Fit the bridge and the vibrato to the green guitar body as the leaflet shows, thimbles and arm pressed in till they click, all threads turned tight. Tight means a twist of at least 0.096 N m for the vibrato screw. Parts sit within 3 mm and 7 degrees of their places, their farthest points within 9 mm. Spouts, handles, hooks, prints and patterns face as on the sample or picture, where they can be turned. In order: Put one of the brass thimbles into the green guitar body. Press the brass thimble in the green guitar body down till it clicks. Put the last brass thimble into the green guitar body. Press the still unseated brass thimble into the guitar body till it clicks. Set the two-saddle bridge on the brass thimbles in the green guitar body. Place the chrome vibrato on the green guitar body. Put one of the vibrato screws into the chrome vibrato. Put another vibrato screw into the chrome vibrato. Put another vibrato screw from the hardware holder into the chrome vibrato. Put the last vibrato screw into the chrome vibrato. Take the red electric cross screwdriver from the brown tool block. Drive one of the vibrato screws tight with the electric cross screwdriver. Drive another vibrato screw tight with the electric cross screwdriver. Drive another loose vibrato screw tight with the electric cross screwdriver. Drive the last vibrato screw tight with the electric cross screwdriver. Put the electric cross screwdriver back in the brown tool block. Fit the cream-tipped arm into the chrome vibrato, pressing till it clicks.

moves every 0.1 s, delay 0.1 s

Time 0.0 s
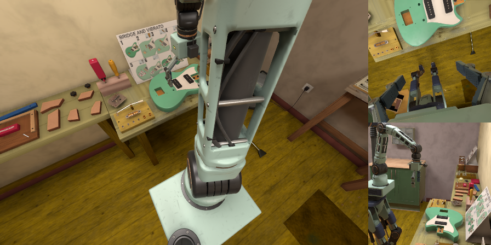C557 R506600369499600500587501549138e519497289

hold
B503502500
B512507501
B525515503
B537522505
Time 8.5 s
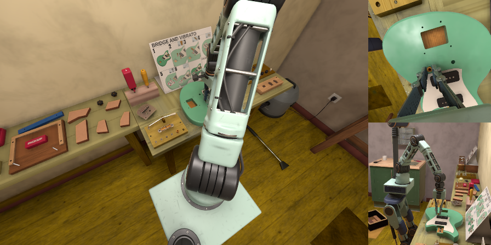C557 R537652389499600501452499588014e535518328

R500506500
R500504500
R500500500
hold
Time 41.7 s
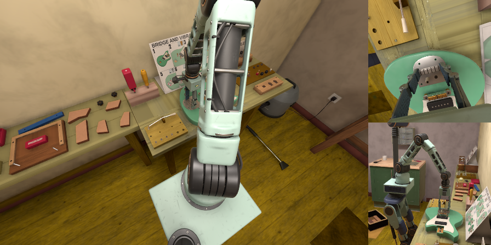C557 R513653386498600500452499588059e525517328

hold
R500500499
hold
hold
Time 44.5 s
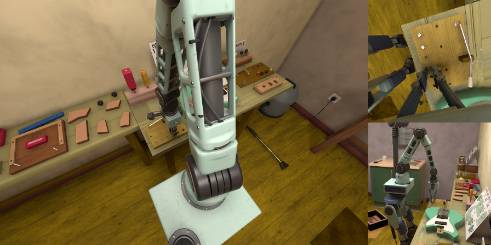C557 R490658337499600500452499588016e508506311

hold
R500500500500500500484
hold
hold
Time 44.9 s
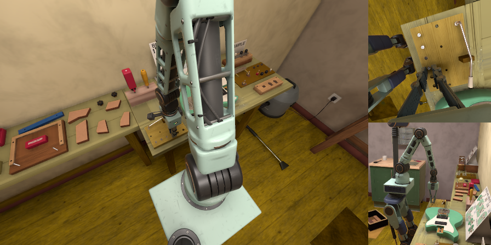C557 R490658337499600501452499588008e508506311

hold
hold
hold
hold
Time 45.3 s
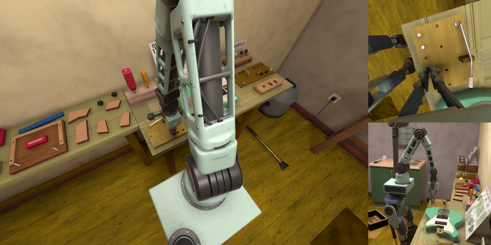C557 R490658337499600501452499588007e508506311

hold
R500485500
R501470501
R508461508
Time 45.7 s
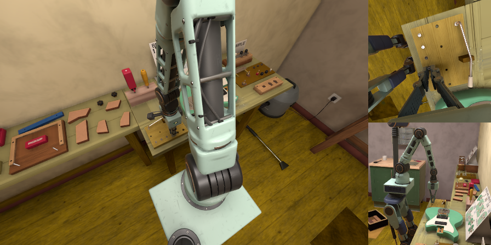C557 R490654337499600501452499588007e511502305

R515462518
R524475530
R532490538
R535499542
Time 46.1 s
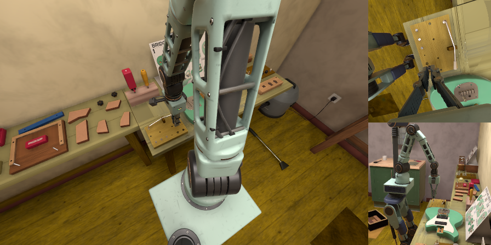C557 R497641347499600501452499587007e519500300

R536500544
R536500542
R536500542
R535500542
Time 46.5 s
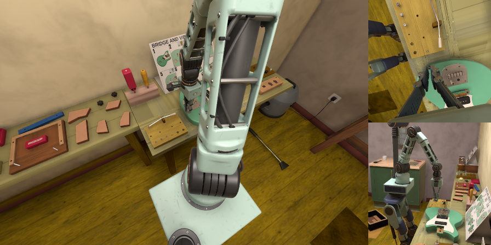C557 R515641368499600500452499588007e526505311

R534502541
R528510534
R519518523
R509517511
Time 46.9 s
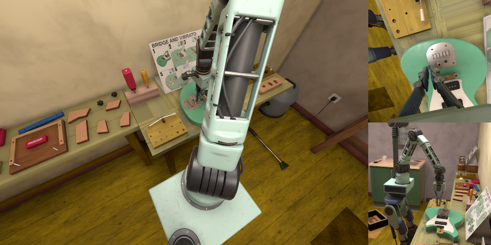C557 R527645383499600500452499588007e532512321

R502510503
R500505500500500500500
R500504500
hold
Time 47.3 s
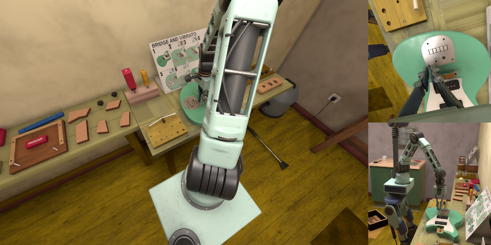C557 R528648383499600500452499588007e532514324

R499501500
hold
hold
hold
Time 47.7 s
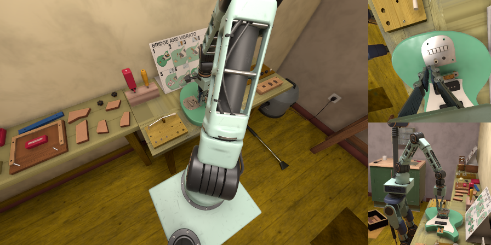C557 R528649383499600500452499588007e532514324

R501501500
R502502500
R502503500
R501504500
R500505500
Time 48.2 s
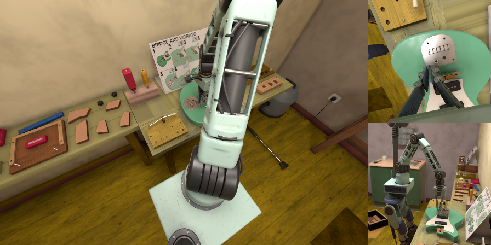C557 R528650383499600500452499588007e533514325

R500506500
R500505500
R500500500
hold
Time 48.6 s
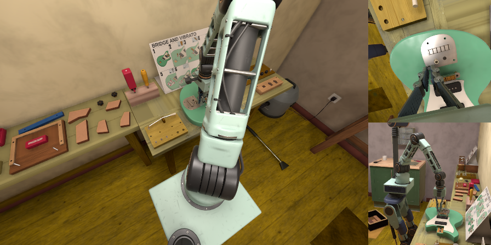C557 R528651384498600500452499588007e533515325

hold
hold
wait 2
R500500500500500500510
R500500500500500500506
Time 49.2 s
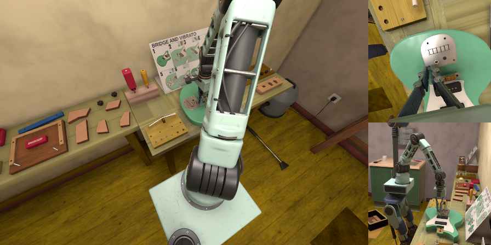C557 R528651384499600500452499588007e533515325

hold
hold
hold
hold
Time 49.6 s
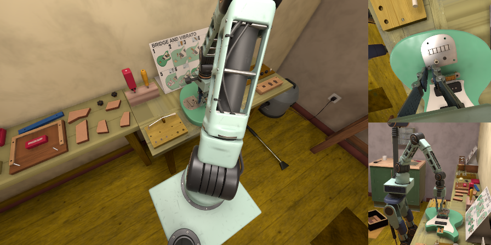C557 R528651383499600500452499588013e533515325

R500487499
R497475496500500500503
R486476484500500500503
R473486471
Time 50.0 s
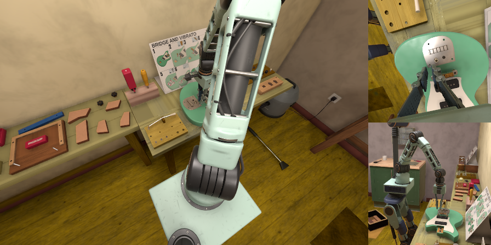C557 R526644380499600500452499588016e531510319

R467496465
R466502463500500499500
R466504463
R465504463500500500504
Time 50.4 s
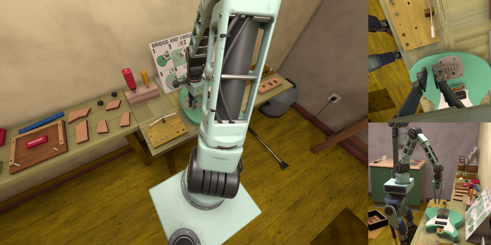C557 R511643364500600501452499588016e523504310

R466504463
R465504462
R465503463
R466504463499500500503
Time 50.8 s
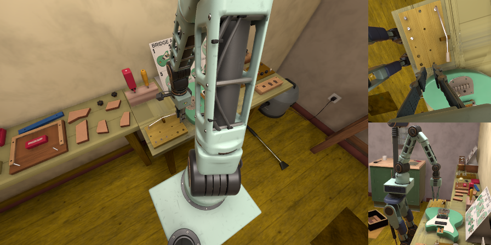C557 R494645346500600501452499588022e517501303

R466506463
R468509466
R478516477
R489522487
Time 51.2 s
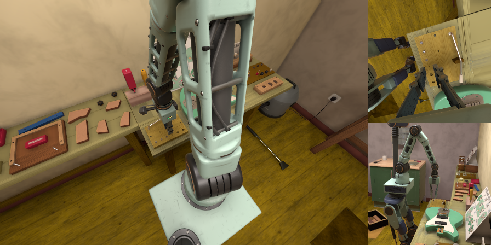C557 R483649334501600501452499588023e509501302

R497517496
R499508499
hold
hold
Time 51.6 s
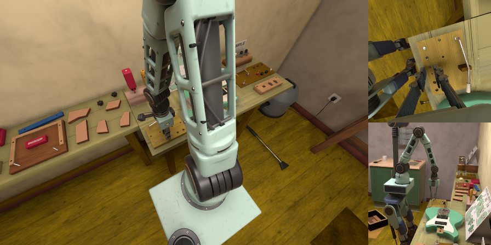C557 R482654333500600500452500588023e506503305

hold
R499508501500499500492
R498516501
R499513501500500500500
R500505500
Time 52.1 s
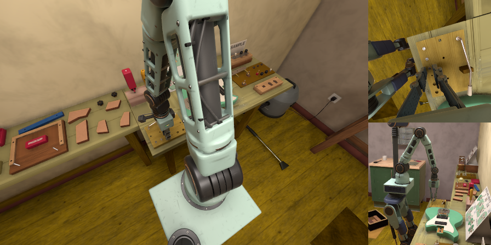C557 R482658333500600500451500587015e504506309

hold
hold
R499500501
R500500500500500500484
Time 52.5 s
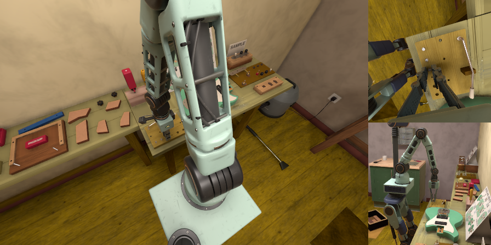C557 R482659333500600500451500587015e503506310

R500500500
hold
hold
hold
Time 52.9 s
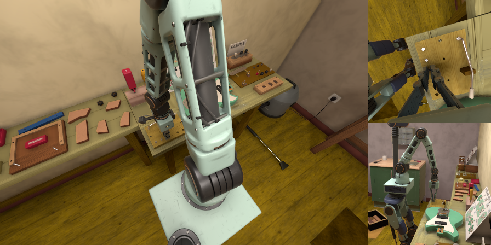C557 R482659333500600500451500587008e503506310

hold
hold
hold
hold
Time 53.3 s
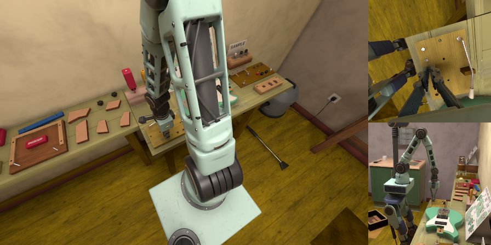C557 R482659333500600500451500587007e503506310

hold
R500487500
R501473501
R504463507
R508462515
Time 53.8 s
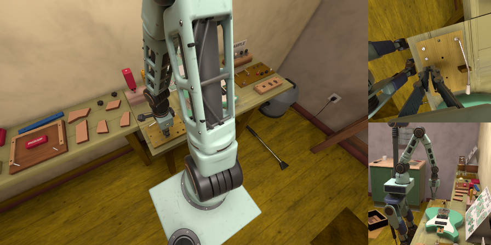C557 R482651334500600501451499587007e510501301

R515474528
R521488538
R525497544
R525499545
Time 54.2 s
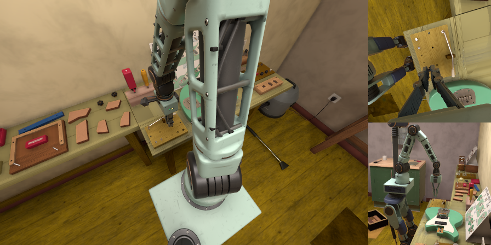C557 R489641347500600500451500587007e516501302

R525500545501501500500
R524500544
R524500544501500500500
R524500545
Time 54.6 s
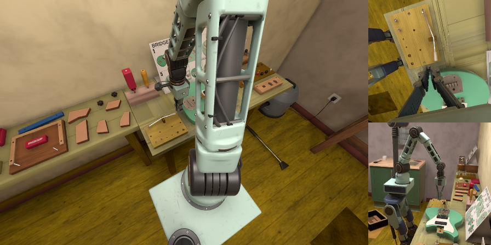C557 R500641366499600500452500588007e521506313

R524500545
R525500545
R525500544
R523502542
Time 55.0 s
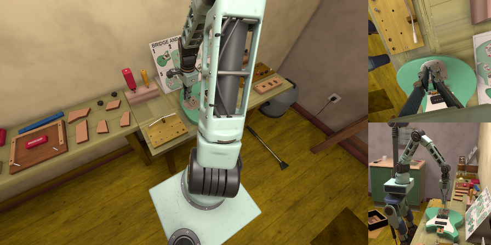C557 R510641386499600500452499588007e526513323

R519511534
R512519523
R506516512
R501509504
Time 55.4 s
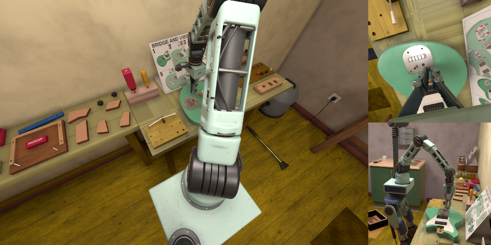C557 R518646399499600500452499588007e529520332

R500505499e496501502
R500504499
hold
R499501500
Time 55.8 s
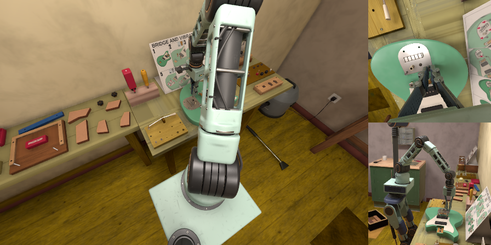C557 R518649399499600501452499588007e528521333

R499501500
hold
hold
hold
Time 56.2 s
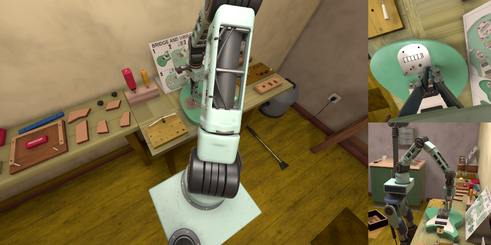C557 R518649399499600501452499588007e528521333

hold
R500502500
R499504500
R499505500
R500505500
R500506500
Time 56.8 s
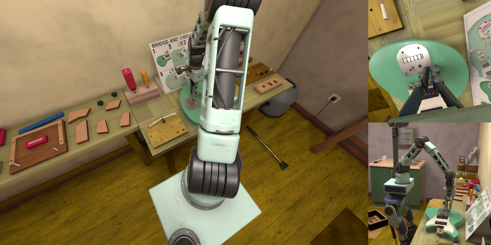C557 R517651399499600501452499588007e528522334

R500505500
R500500500
hold
hold
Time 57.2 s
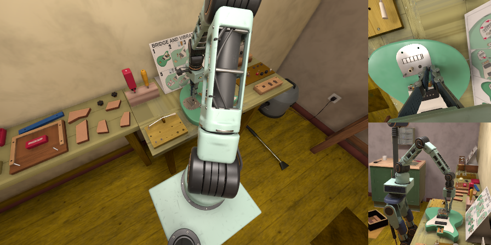C557 R518651399499600501452498588007e528522334

hold
hold
hold
R500500500500500500510
R500500500500500500506
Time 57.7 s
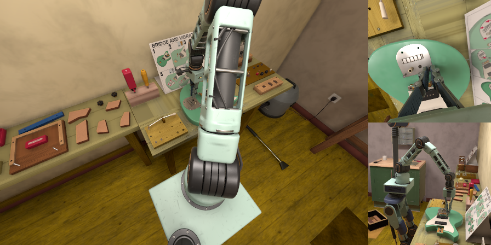C557 R518651399499600501452498588007e528522334

hold
hold
hold
R500500500
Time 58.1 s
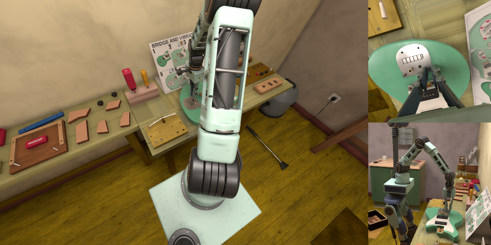C557 R518651399499600501452498588013e528522334

hold
hold
R499486499
R497474496500500500503
R488475481500500500503
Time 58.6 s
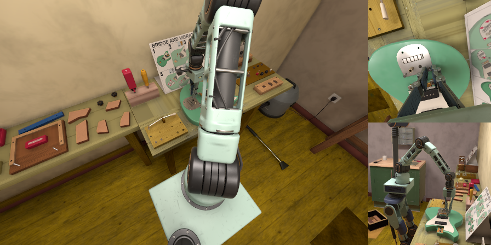C557 R517646399499600501452498588013e528519331

R479487466
R474495458
R474500455
R473503455499500500500
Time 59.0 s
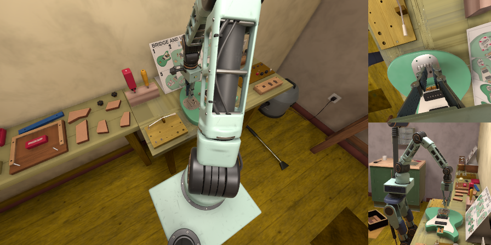C557 R508642384499600501452498588016e523510320

R473503455499500500503
R473503456
R473503456499500500504
R472503455
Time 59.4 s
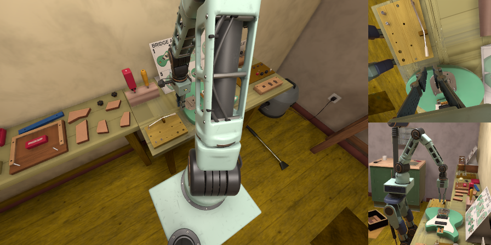C557 R495644362500600501452499588020e517505311

R472503455
R473503456
R473503456499500501503
R473504457
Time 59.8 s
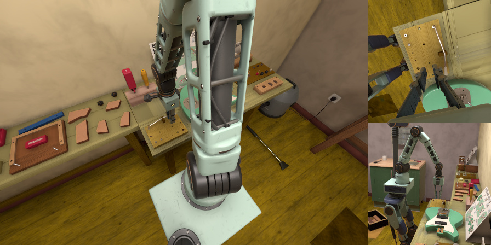C557 R485645345500600501452499588022e511501302

R475507459
R483516471
R491522485
R496518495
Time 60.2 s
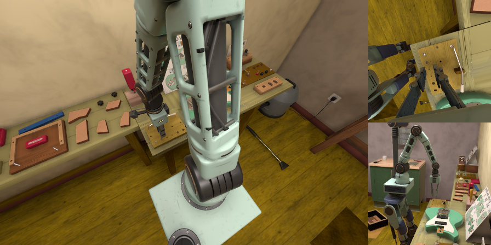C557 R475651330499600501452499588023e505502302

R499508499
hold
hold
hold
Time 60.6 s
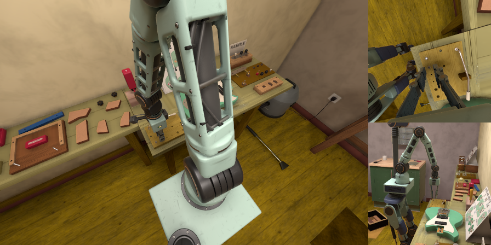C557 R475653329499600500452499588023e503503304

R500510499500500500492
R501518499
R500514499
R500506500
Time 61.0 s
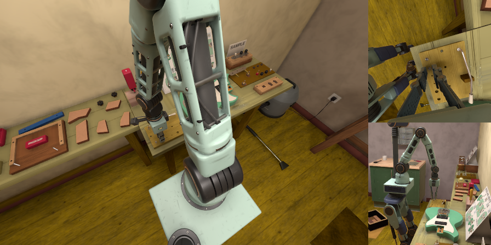C557 R476658329499600500452500588015e500506308

hold
hold
R500500500500500500484
hold
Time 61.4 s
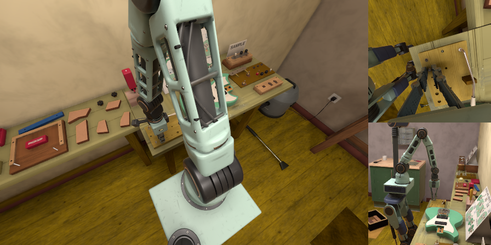C557 R475659329499600500452499588015e500506308

hold
hold
hold
hold
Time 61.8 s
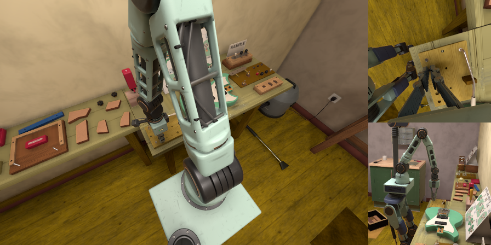C557 R475659329499600500452499588007e500506308

hold
hold
R500486500
R500472501
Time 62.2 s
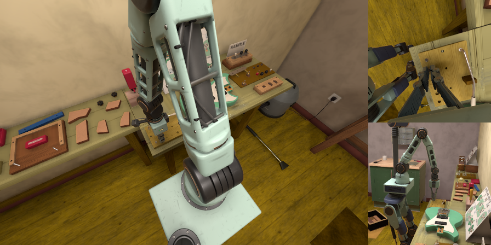C557 R476658329499600500452500588007e501505306

R504463507
R509462517
R515473530
R520488541
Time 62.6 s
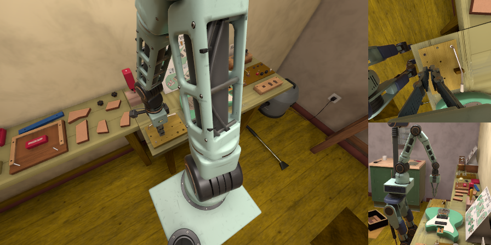C557 R479642337499600500452499588007e511499298

R523498546
R524500547
R524500546
R524500546
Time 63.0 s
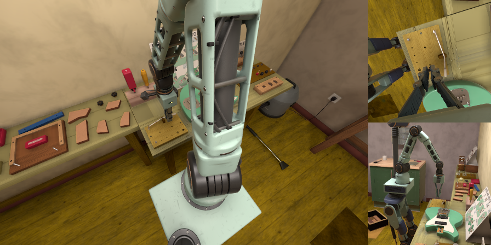C557 R489641357499600500452500588007e516503307

R523500545
R523500546
R523500547
R523502545
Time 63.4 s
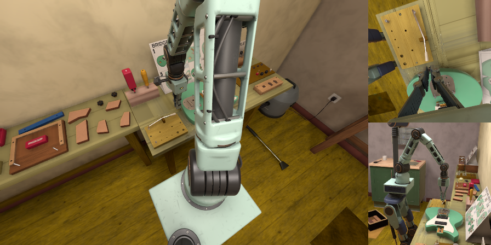C557 R498641374499600500452500588007e520509318

R518511535
R512518524
R506517512
R501510503
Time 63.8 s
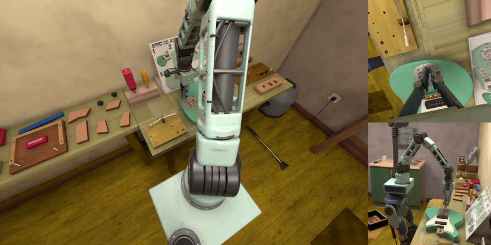C557 R505646388499600500452500588007e523516327

R499505499
R499504499
R500503500
hold
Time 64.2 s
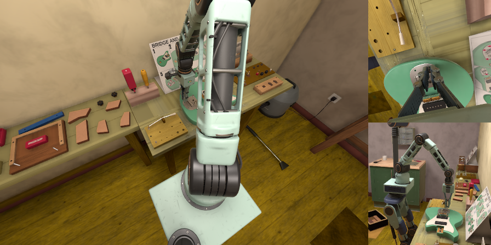C557 R505649388499600500452499588007e522516328

hold
hold
R500501500
R500502499
R501504499
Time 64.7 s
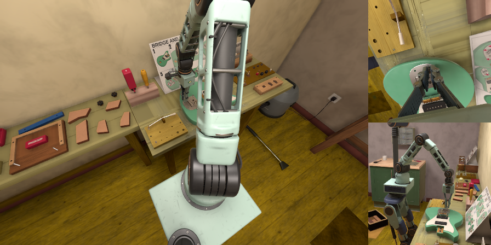C557 R505650388499600500452499588007e523517328

R501505500
R500506500
R500506500
R500504500
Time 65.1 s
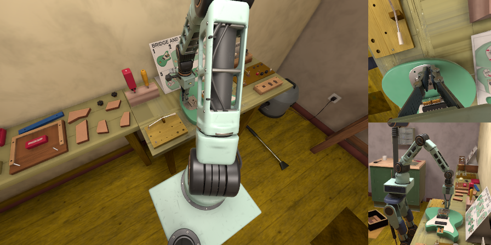C557 R505651388499600500452499588007e522518330

R500500500
hold
hold
hold
hold
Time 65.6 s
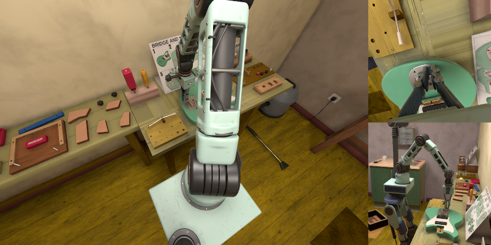C557 R505651388499600500452499588007e522518329

hold
R500500500500500500510
R500500500500500500506
hold
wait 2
